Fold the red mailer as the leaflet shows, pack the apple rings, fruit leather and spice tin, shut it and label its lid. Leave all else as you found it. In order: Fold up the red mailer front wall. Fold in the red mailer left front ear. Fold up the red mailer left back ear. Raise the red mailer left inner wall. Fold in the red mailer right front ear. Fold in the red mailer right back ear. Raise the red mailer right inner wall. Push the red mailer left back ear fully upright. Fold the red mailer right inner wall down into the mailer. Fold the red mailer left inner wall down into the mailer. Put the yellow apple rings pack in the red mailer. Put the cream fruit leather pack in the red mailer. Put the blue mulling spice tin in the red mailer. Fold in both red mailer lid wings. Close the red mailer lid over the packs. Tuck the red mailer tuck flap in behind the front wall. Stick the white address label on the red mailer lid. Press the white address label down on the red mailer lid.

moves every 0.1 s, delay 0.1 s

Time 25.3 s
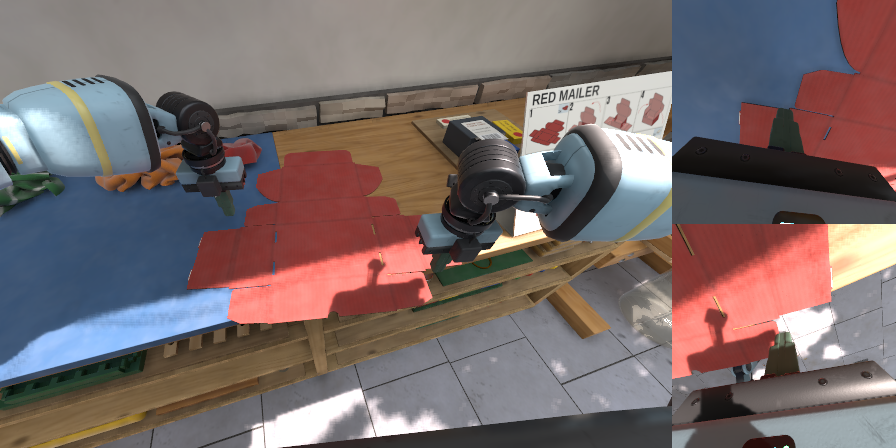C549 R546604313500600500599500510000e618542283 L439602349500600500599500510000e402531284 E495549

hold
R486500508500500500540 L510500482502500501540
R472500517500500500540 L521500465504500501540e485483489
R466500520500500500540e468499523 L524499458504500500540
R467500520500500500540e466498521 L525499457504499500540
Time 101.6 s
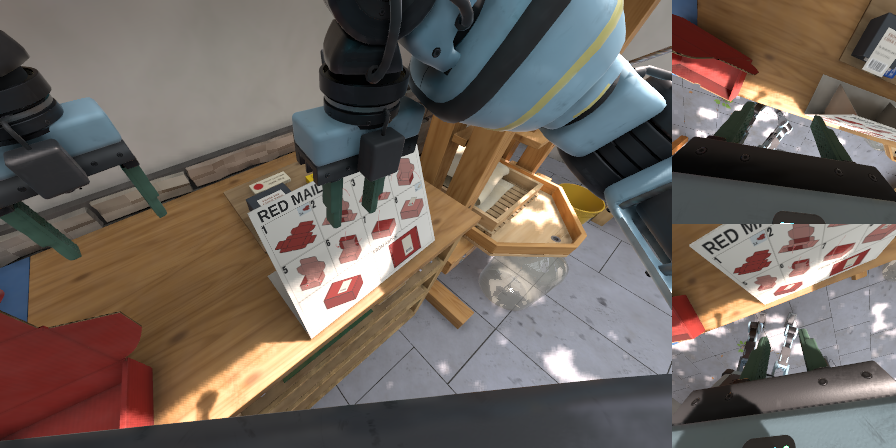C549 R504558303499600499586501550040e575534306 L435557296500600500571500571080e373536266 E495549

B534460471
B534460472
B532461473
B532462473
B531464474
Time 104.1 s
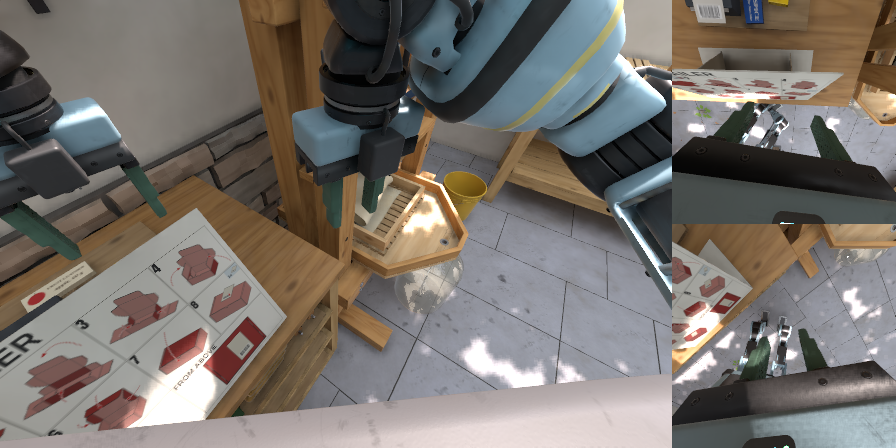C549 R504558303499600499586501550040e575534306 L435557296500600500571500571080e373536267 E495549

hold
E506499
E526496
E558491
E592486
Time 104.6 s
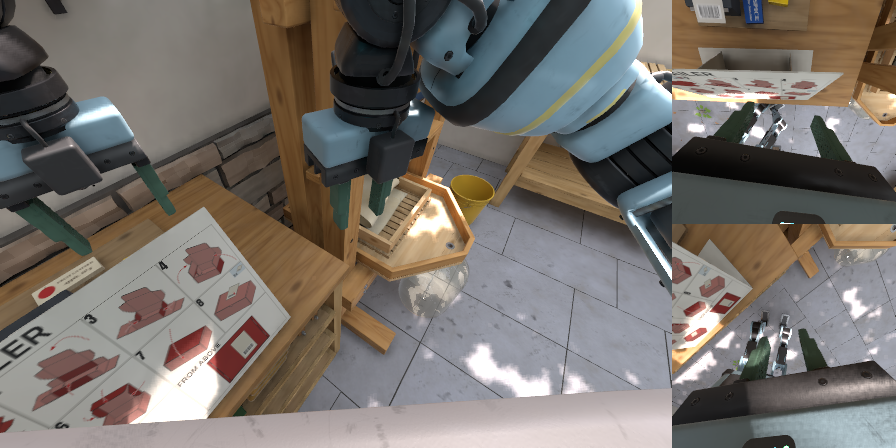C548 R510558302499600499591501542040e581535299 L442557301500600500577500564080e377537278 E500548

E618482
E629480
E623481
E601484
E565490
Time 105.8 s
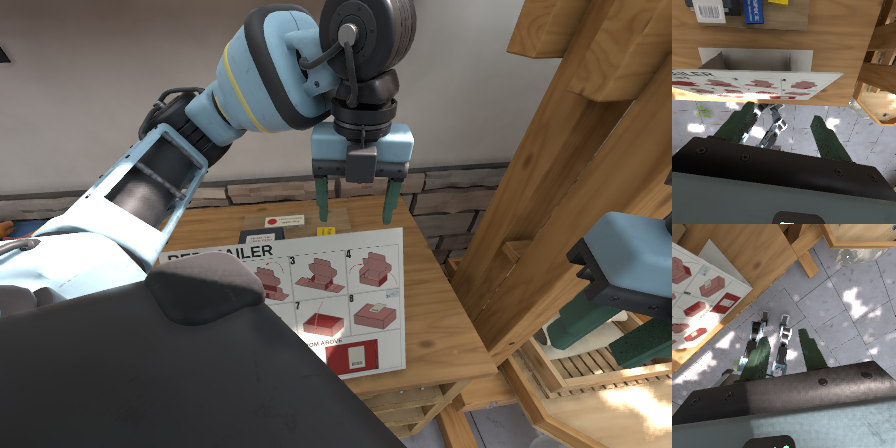C541 R556561274499600500595501470040e607537224 L506559320500600500600500495080e442539346 E543541

L488509543500497500500e464491496
L484511553500496500500e462490494
L484512553500496500500e468490493
L486513551500496500500e477498495
L487517550500497499500e485506497
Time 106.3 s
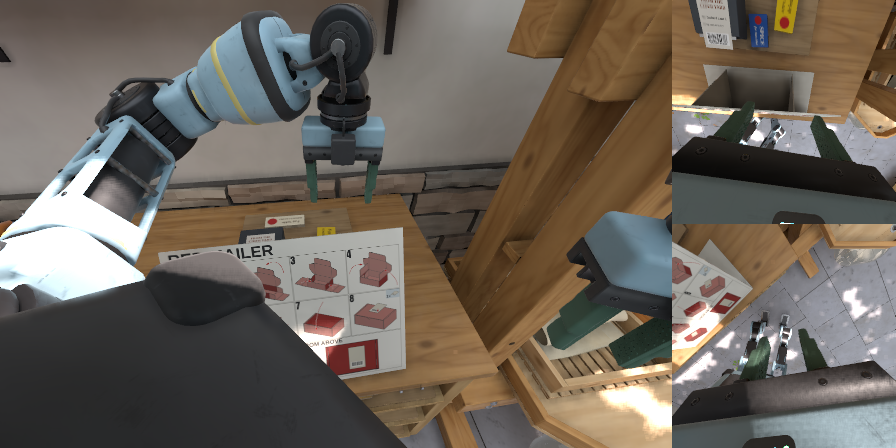C541 R557561274499600500595501470040e607537224 L499565343500600500600500501080e426535343 E543541

L489525548501498500500
L491530544501499500500
L492537539
L494540537
L495542537
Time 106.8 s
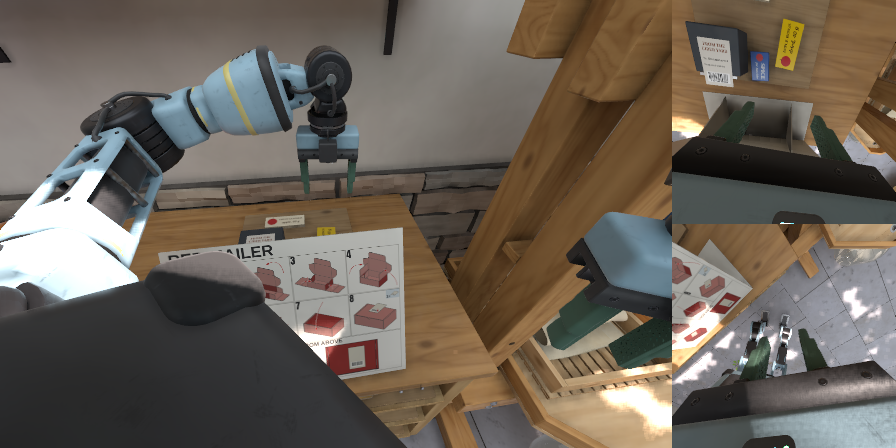C541 R557561274499600500595501470040e607537224 L494580366500600499600500504080e423542343 E543541

L495542536
L495542532
L496542527
L498542518
L499542509
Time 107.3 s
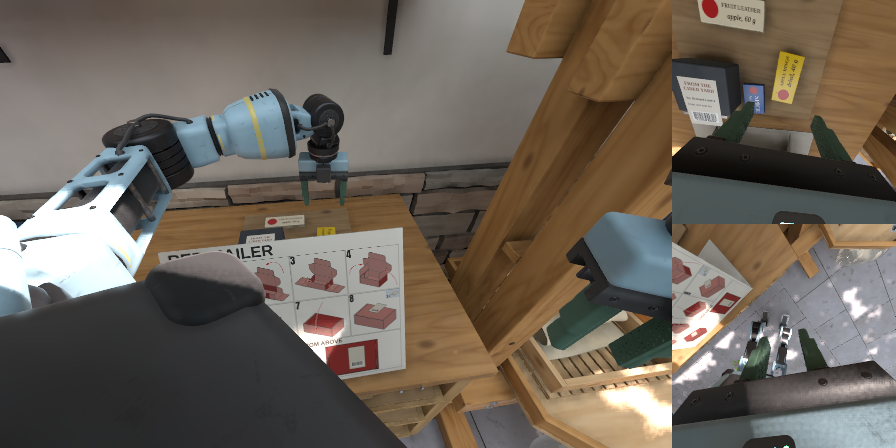C541 R557561274499600500595501470040e607537224 L491602383500600500600500504080e426549344 E543541

L500542503
L501539500
L501525499
hold
hold
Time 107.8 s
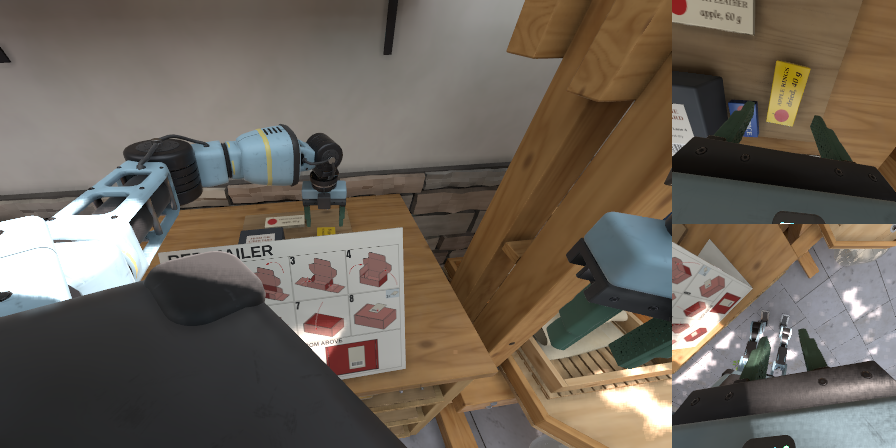C541 R557561274499600500595501470040e607537223 L491619385500600500600500504080e427555344 E543541

hold
hold
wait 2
L500499500
hold
hold
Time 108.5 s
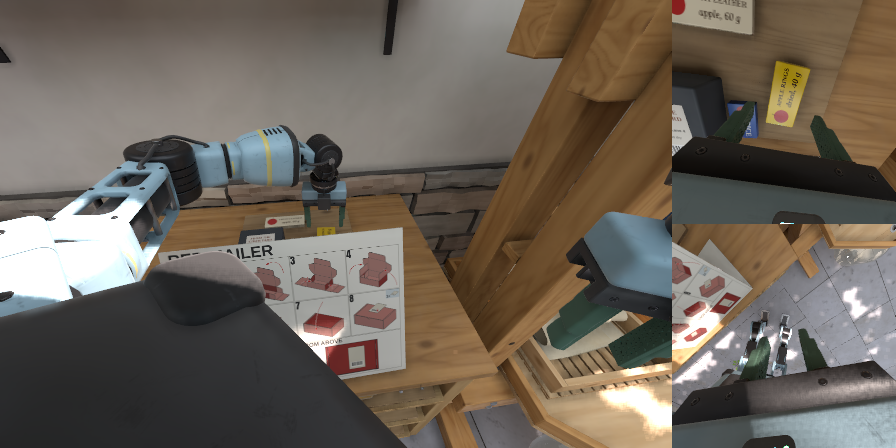C541 R557561274499600500595501470040e607537224 L491619385500600500600500504080e427555344 E543541

hold
Le501495501
Le501490501
Le501487501
Le502486501
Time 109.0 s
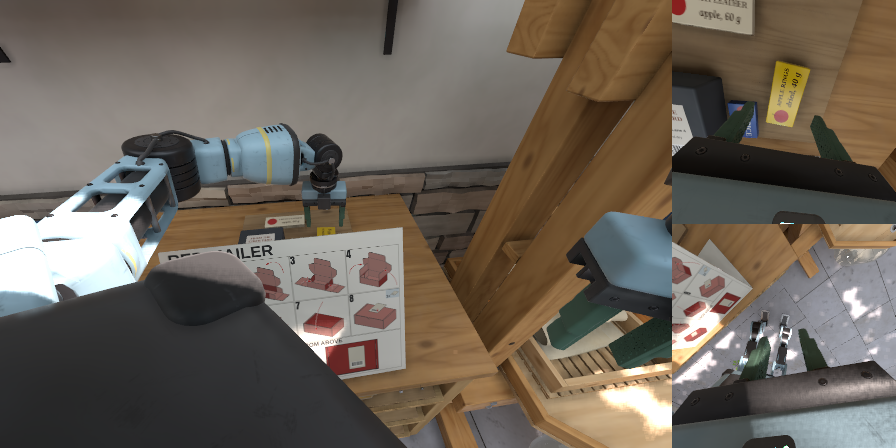C541 R557561274499600500595501470040e607537224 L491619385500600500600500504080e427551344 E543541

Le502487501
Le503486501
Le504486501
Le505485501
L500500500e505488501
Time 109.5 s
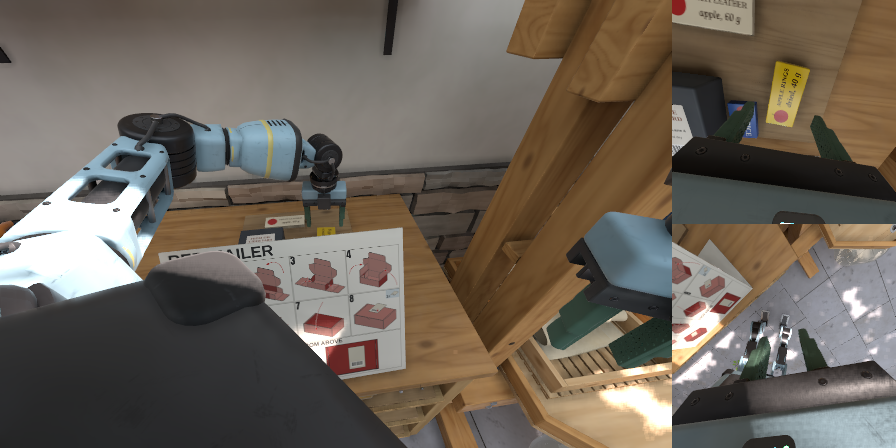C541 R557561274499600500595501470040e607537224 L491619385500600500600500504080e429544345 E543541

Le503489500
hold
hold
hold
L501513500
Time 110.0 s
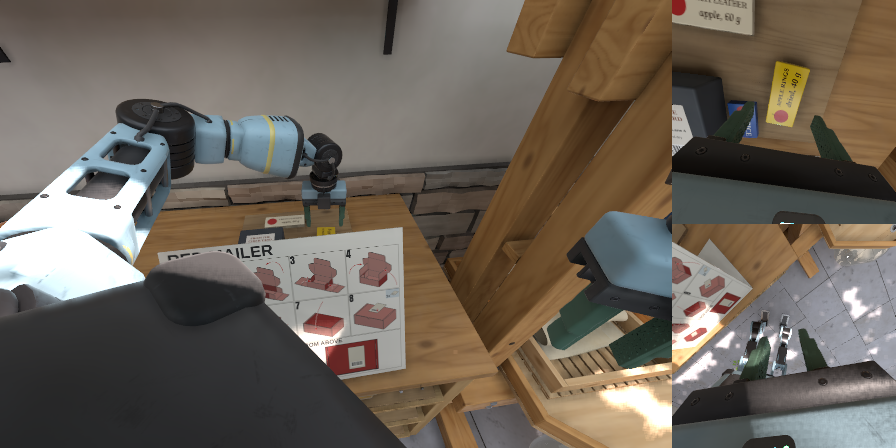C541 R556560274499600500595501470040e607537224 L491619385500600500600500504080e430541345 E543541

L501526500500499500500
L502533500
L502530500500499500500
L501525500
L500519499
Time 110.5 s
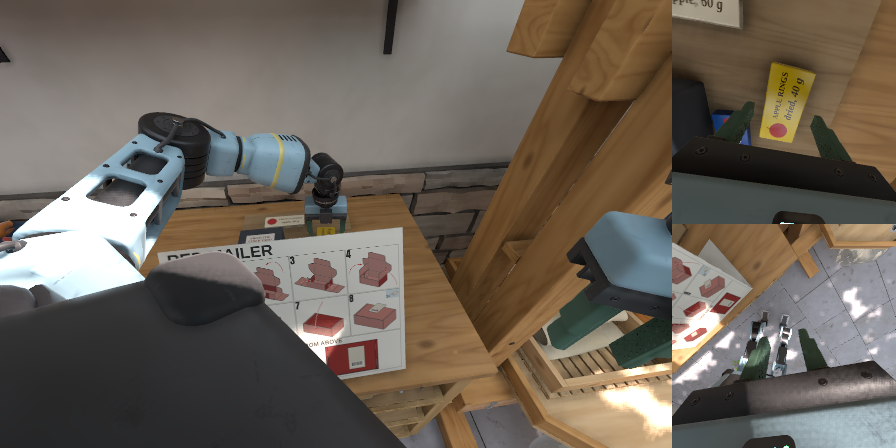C541 R556560274499600500595501470040e607537224 L492634385500600500600500506080e434547345 E543541

L500516500
L499516500
L500510500
hold
hold
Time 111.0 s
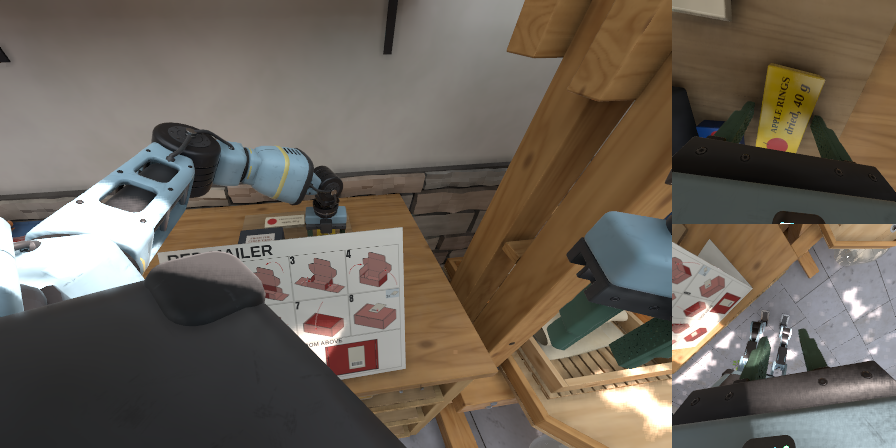C541 R556560274499600500595501470040e607537224 L492639385500600500600500506080e436550346 E543541

hold
L500500500500500500469
L499500500
hold
hold
hold
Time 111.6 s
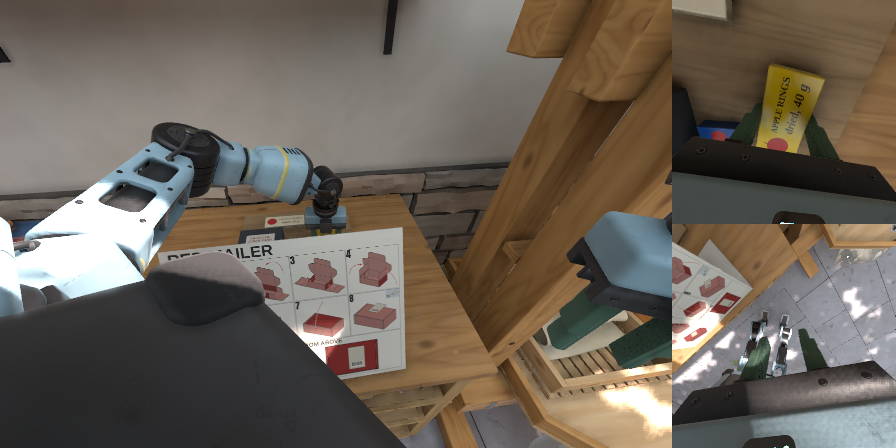C541 R556560274499600500595501470040e607537224 L492639385500600500600500506056e435550346 E543541

hold
hold
L500500500500500500490
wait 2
L500484500e497489500
L500466500
L501454501
L499451500
L499447496500499500500
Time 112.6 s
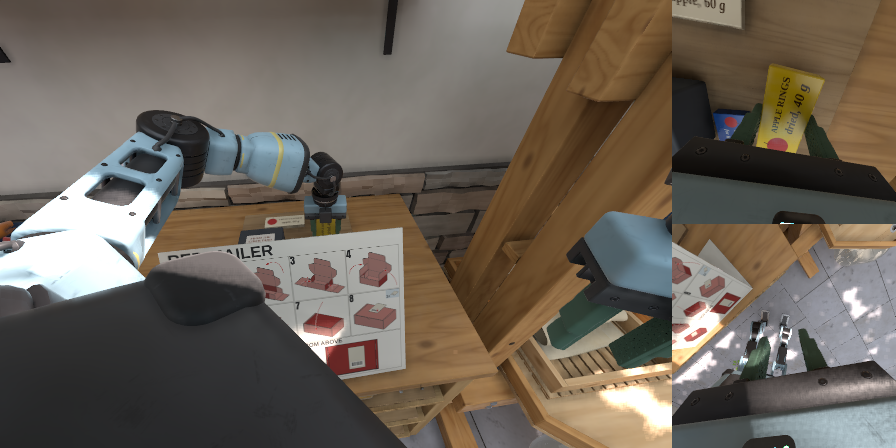C541 R557561274499600500595501470040e607537224 L492625385500600500600500506056e431542345 E543541

L496448491500497500500
L493449484500495500500e479479493
L491451477500493501500
L490452473500493501500
L489453472499492500500
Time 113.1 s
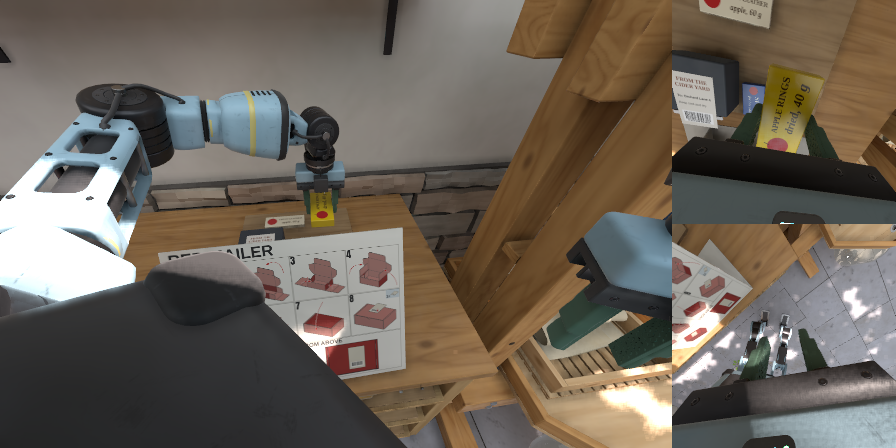C541 R557561274499600500595501470040e607537224 L488598377500600501599500514056e419533341 E543541

L488455471499492500500
L487457469499491500500
L486461465499490501500
L484464461500489501500
L484468458500488500500e480498489
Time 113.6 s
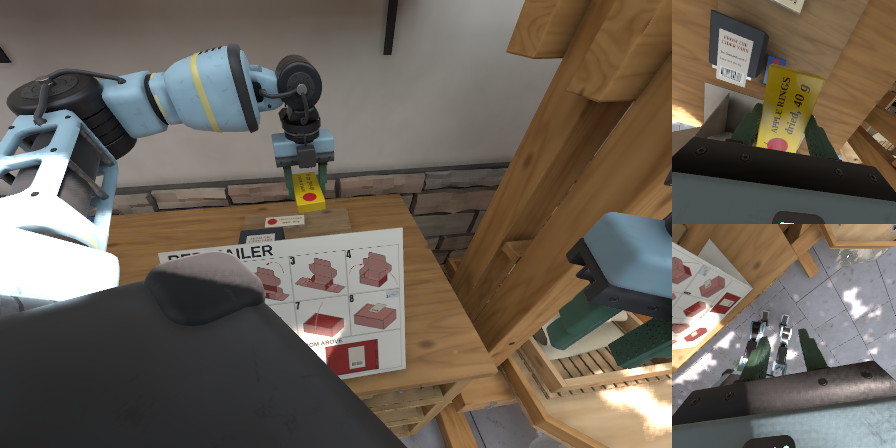C541 R557561274499600500595501470040e607537224 L481575359500600500596500529056e408531336 E543541

L484472459499489500500e481497489
L490483474499493500500
L496494491
L500500499
hold
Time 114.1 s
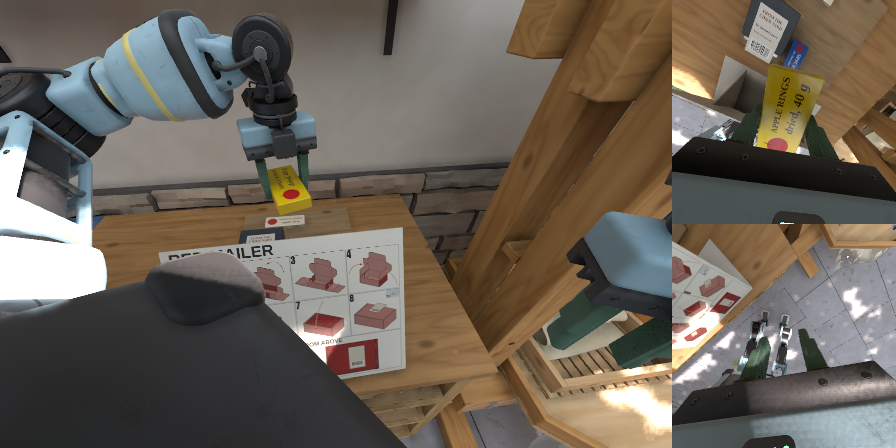C541 R557561274499600500595501470040e607537224 L476566346500600501591499541056e403530333 E543541

hold
hold
B499500502
B499501509
B498502518
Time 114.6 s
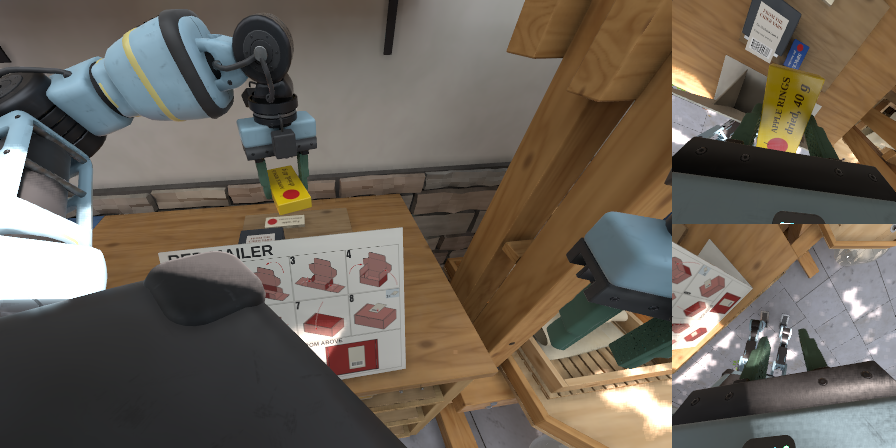C541 R556561274499600500595501470040e607537224 L476566346500600500591500541056e402530332 E543541

B496503528
B495504537
B494505546
B493505554
B491506561
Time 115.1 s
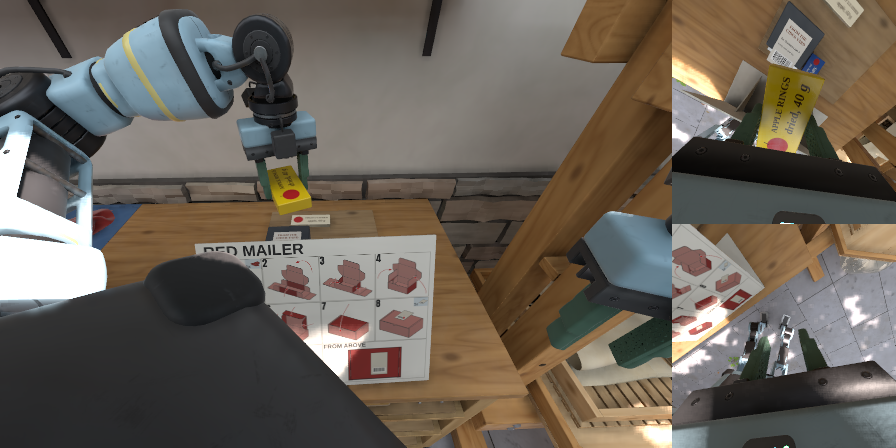C541 R556561274499600500595501470040e607537224 L476566346500600500591500541056e403530332 E543541

B490507567
B490507572
B490507576
B489507580
L500500500500500501500 B489508582
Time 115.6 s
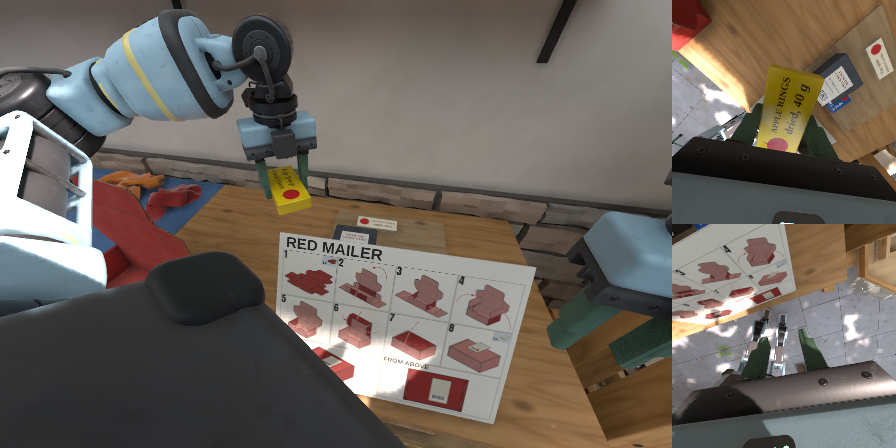C541 R556561274499600500595501470040e606537227 L476566346500600500591499541056e398530330 E543541

B488508582
L500500500 B488508582
B489507581
B490507578
B490507573
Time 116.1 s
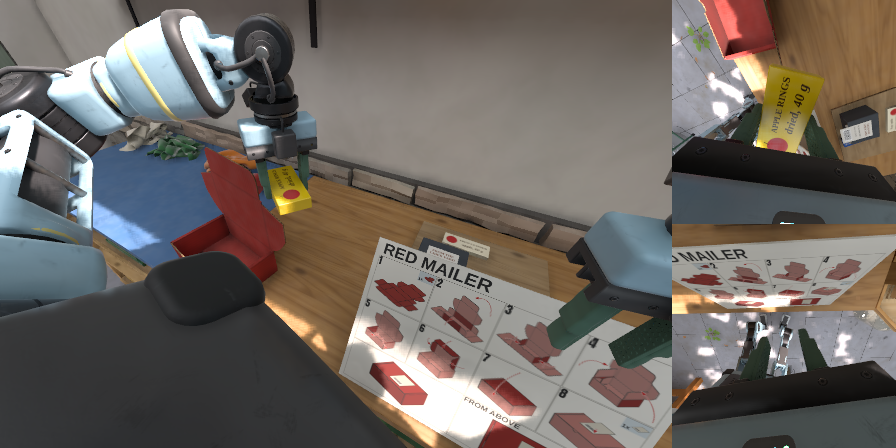C541 R557560274499600500595501470040e606537227 L476566346500600500591500541056e399530330 E543541

B490507568
B491506562
B492505556
B494505548
B495504539
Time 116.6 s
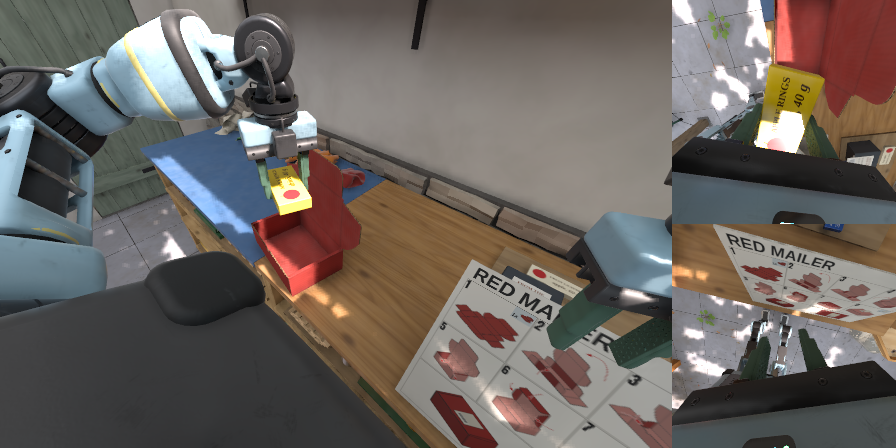C541 R557561274499600500595501470040e607537226 L476566346500600500591500541056e401530331 E543541

B496503530
B497502521
B499501512
hold
hold
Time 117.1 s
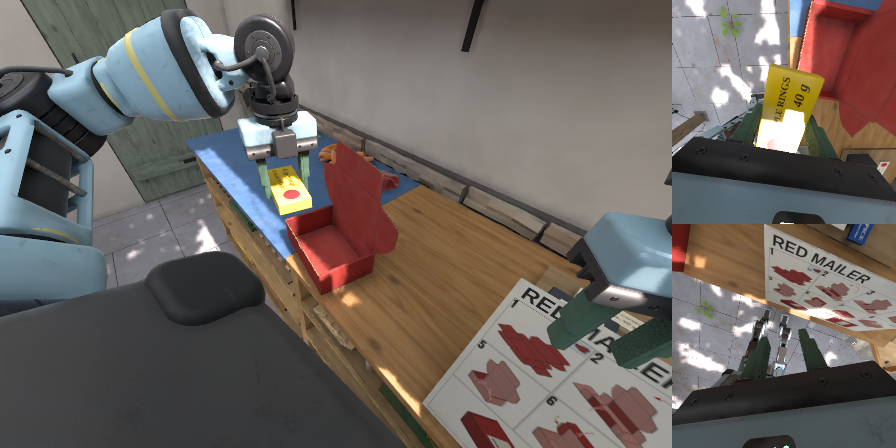C541 R557560274499600500595501470040e607537224 L476566346500600500591500541056e403530333 E543541

hold
hold
hold
L503516514500499500500
L506533529500498500500
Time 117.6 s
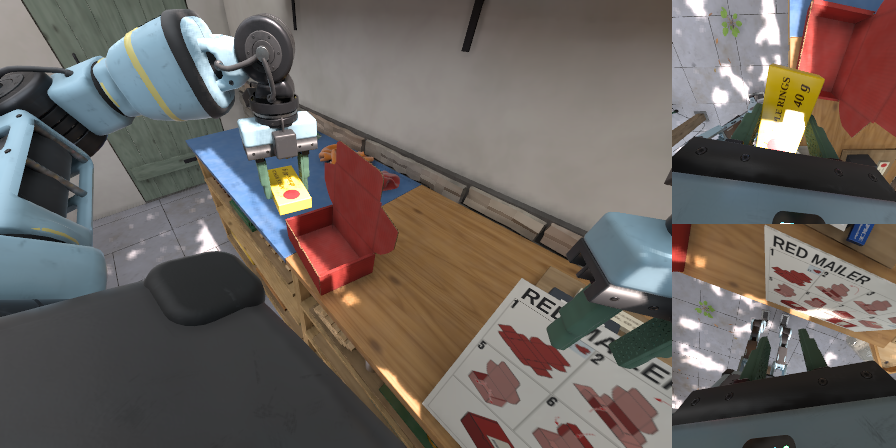C541 R557560274499600500595501470040e607537224 L477568348500600500591500542056e404530333 E543541

L507541535500498500500
L508540535
L508539534501498500500
L508539534501497500500e515503508
L507539534e517501508
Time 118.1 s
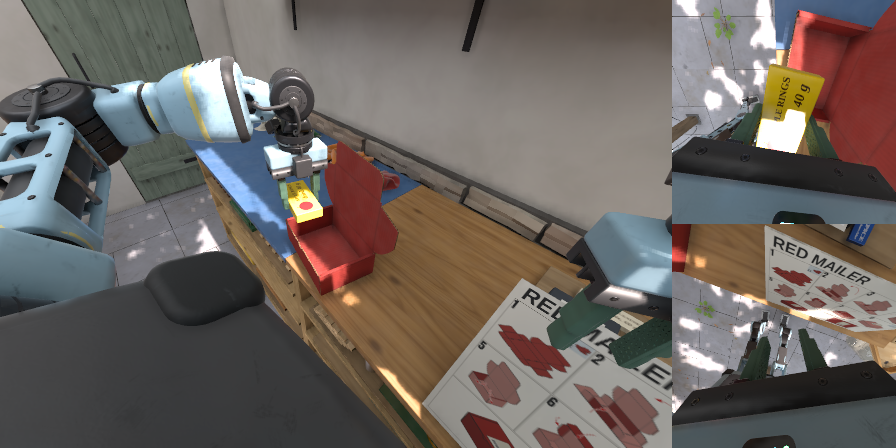C541 R557561274499600500595501470040e607537224 L480587365499600500589501545056e410534337 E543541

L507540534500498499500
L508541530
L508542525501499499500
L508544520
L508545516
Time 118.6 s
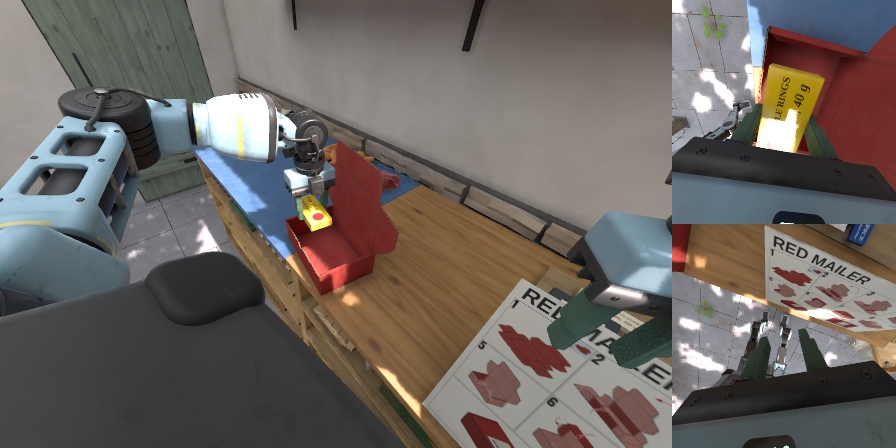C541 R556560274499600500595501470040e607537224 L484609380500600500588500548056e421538342 E543541

L507543511
L505539507e517512505
L502536503e512511503
L500533501e509512502
L500530499e509512502
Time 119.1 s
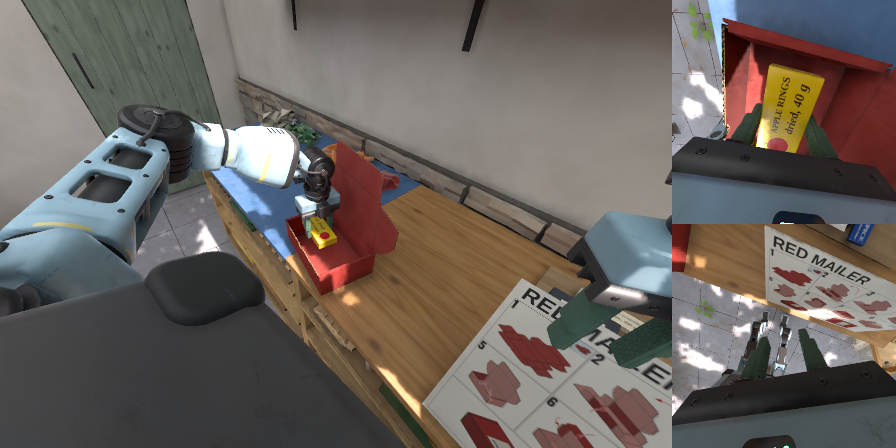C541 R556560274499600500595501470040e607537224 L487631385500600500588500548056e430545345 E543541

L500525499
L500519500
L500514500
L500507500
L500502500
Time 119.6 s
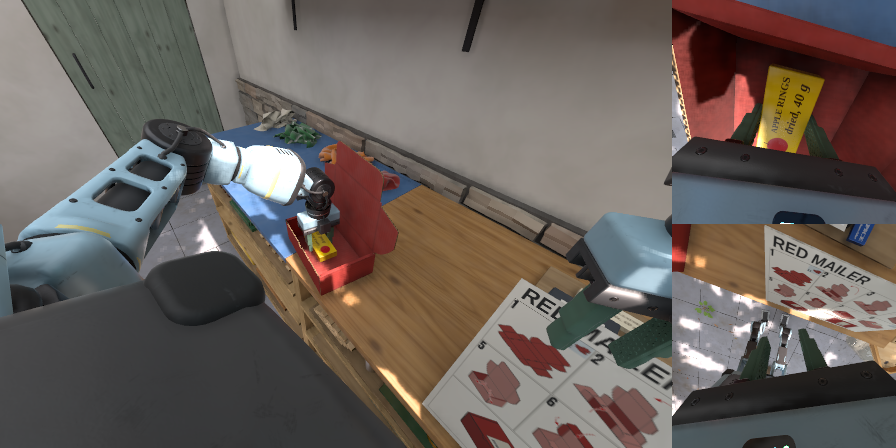C541 R557561274499600500595501470040e607537224 L487642385500600500588500548056e433549345 E543541

hold
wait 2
L500501500500500500514
L500499500
L500486500
L500471501
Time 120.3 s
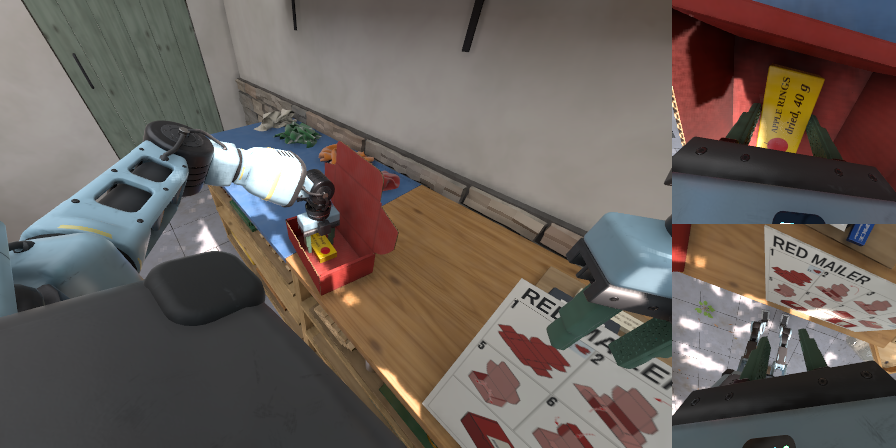C541 R557561274499600500595501470040e607537224 L487641385500600500588500548070e432549345 E543541

L500458501
L500453499
L497449494e482480495
L492449488e478479493
L489450483500498501500
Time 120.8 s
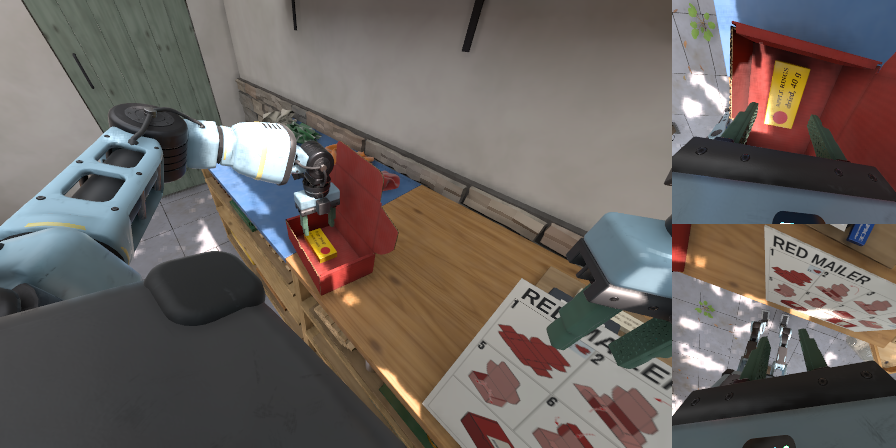C541 R557561274499600500595501470040e607537224 L486618383500600501588499548070e422539343 E543541

L490451479499497501500
L492453474499495500500
L492456470500493500500
L492457468500492500500
L493457466499492500500
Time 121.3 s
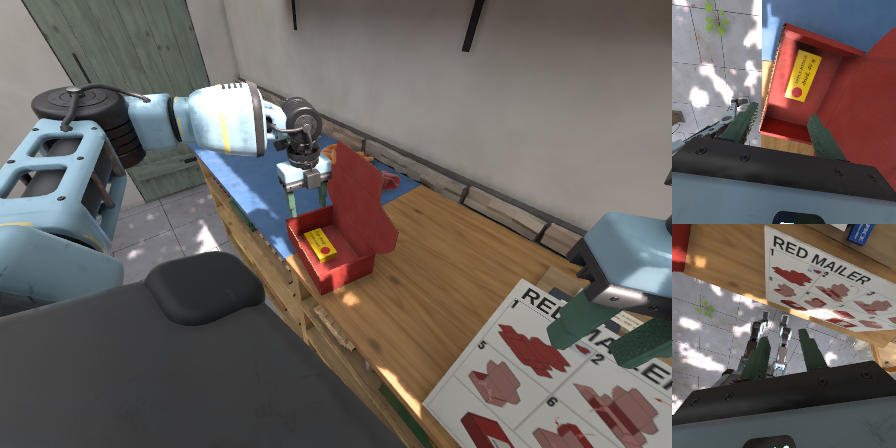C541 R557561274499600500595501470040e607537224 L480590368501600501583499556070e410534337 E543541

L494458466499492501500e488491492
L494458466499491501500e490491493
L493457465499491500500e491492493
L493461468499492500500e493495495
L496476480
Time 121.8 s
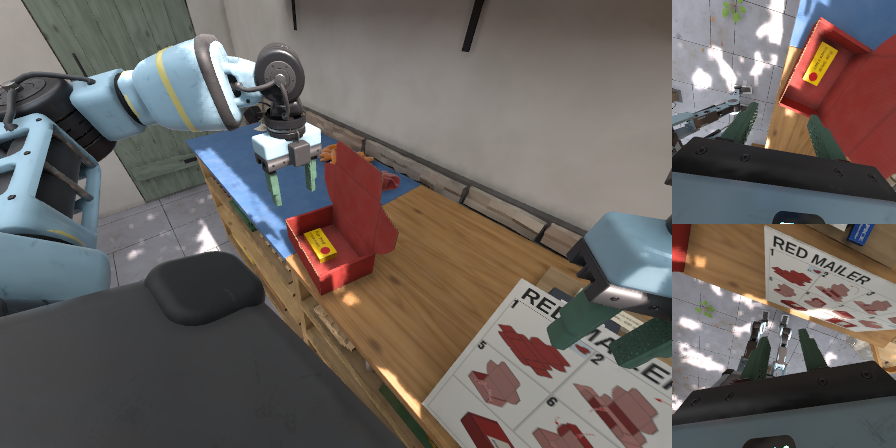C541 R556561274499600500595501470040e607537224 L477570351501600501574499567070e403531333 E543541

L499492493
hold
hold
hold
hold
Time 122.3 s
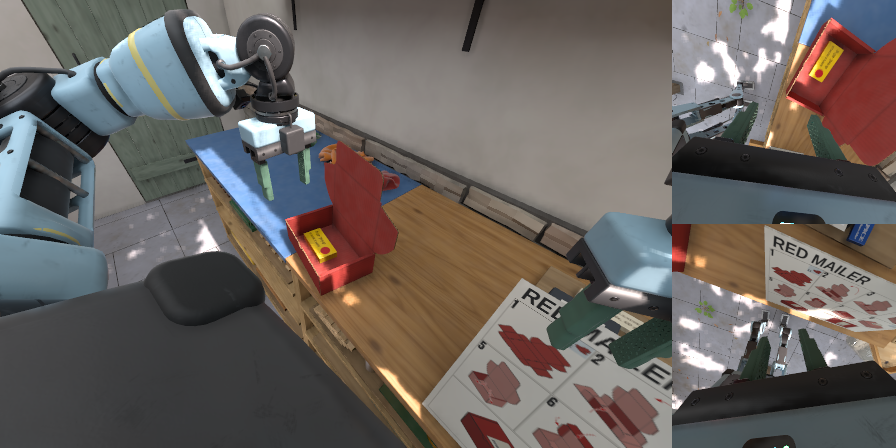C541 R556561274499600500595501470040e607537224 L476566348500600500573500569070e404530333 E543541

L501500499
hold
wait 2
B500500498
B501499491
B502498482
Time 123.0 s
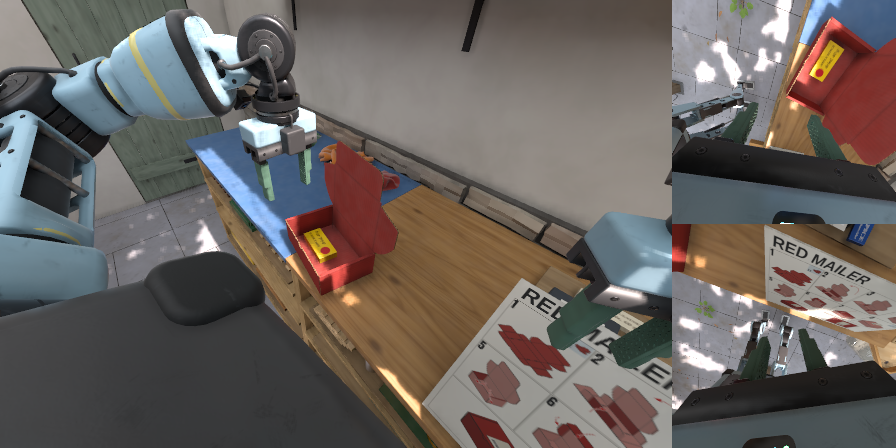C541 R557560274499600500595501470040e607537223 L476566348500600500573500569070e405530334 E543541

B504497472
B505495462
B505494454
B505494446
B506493439
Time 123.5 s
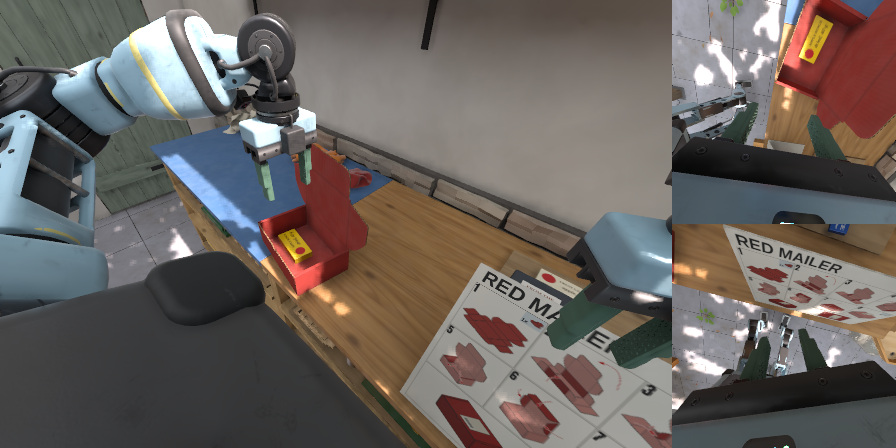C541 R556561274499600500595501470040e608537221 L476566348500600500573500569070e407530335 E543541

B508492433
B508491427
B508491423
B509491420
B509491419
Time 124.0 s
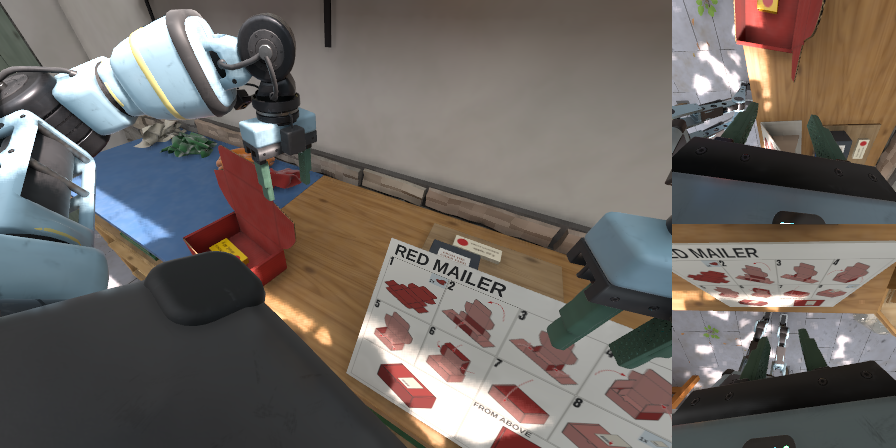C541 R556561274499600500595501470040e608537220 L476566348500600500573500569070e408530336 E543541

B509490418
B509490418
B508490419
B508491423
B508491427
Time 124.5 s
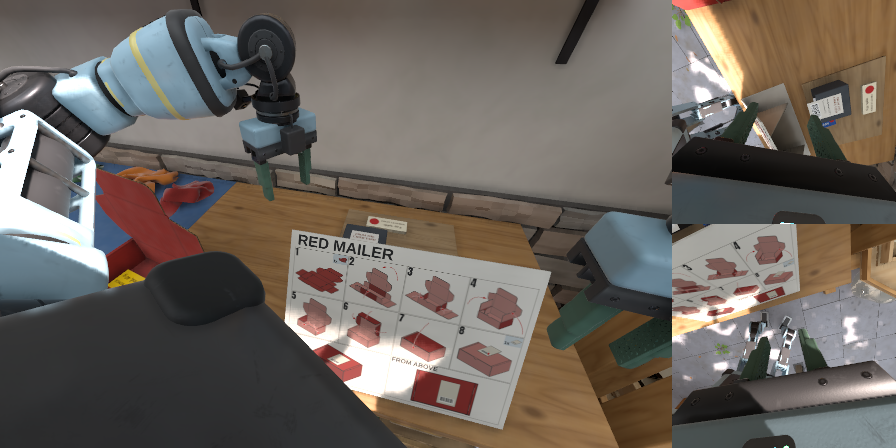C541 R556561274499600500595501470040e608537220 L476566348500600500573500569070e408530335 E543541

B508492432
B507493438
B506494445
B505494453
B504495461
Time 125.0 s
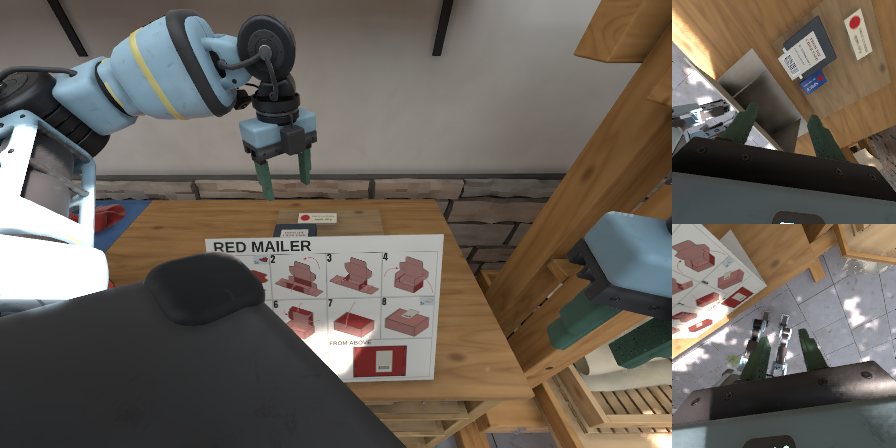C541 R556561274499600500595501470040e607537221 L476566348500600500573500569070e406530334 E543541

B503497470
B502498480
B501499490
hold
hold
